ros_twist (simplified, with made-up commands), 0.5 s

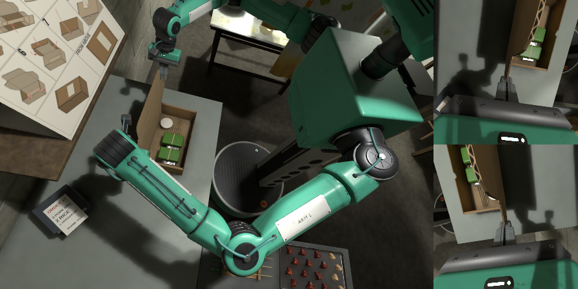R 637 -190 203, 5 25 -97, 98 -18 0, 2. L 705 166 206, -4 -25 -97, -98 18 0, 2. Base. Camera 595 409 876, -22 -41 -88, -97 4 23

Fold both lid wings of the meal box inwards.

right_twist: {linear: {x: -0.029, y: 0.016, z: -0.001}, angular: {x: 0.00, y: 0.01, z: -0.72}}
right_gripper: {position: 0.000}
left_twist: {linear: {x: -0.032, y: -0.004, z: 0.000}, angular: {x: -0.01, y: -0.01, z: 0.70}}
left_gripper: {position: 0.000}
cmd_vel: {linear: {x: 0.000, y: 0.000}, angular: {z: 0.000}}
